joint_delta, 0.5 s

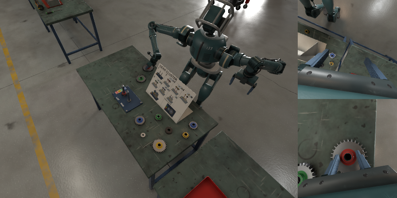R joints 95 79 -126 129 -130 90 142, 311 -425 29, 6 -50 -86, -99 -11 0, 50. L joints 168 71 -136 100 117 -115 26, 336 416 379, -1 -1 -100, 0 100 -1, 110. Torso joints 327. Base. Camera 1257 483 1213, -44 -42 -80, -68 73 -1

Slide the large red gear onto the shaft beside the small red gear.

R498498499499499499503451 L499499500499500500500500 B500500500
